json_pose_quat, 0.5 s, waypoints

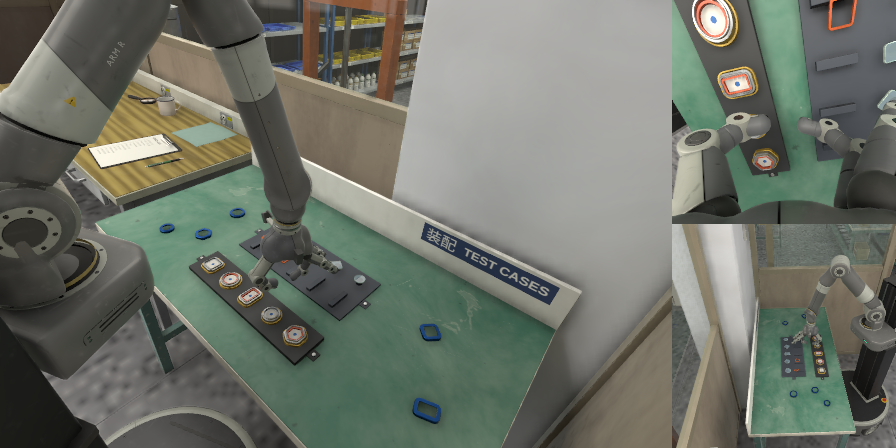R 384 -216 58, 4 8 -100, 79 -62 -2, 32, tips 0 -29 158, 30 125 157, 0 27 160, -30 125 157. Base. Camera -180 -493 685, 78 22 -58, 31 -95 6
{"arm": {"position": [0.384, -0.216, 0.058], "rotation": [0.028, -0.899, -0.436, -0.036], "gripper": 0.032, "thumb": [0.000, -0.029, 0.158], "index": [0.030, 0.125, 0.157], "middle": [0.000, 0.027, 0.160], "ring": [-0.030, 0.125, 0.157]}, "base": [0.000, 0.000, 0.000]}

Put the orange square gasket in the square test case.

{"arm": {"position": [0.505, -0.160, 0.044], "rotation": [0.046, -0.840, -0.535, -0.081], "gripper": 0.033}}
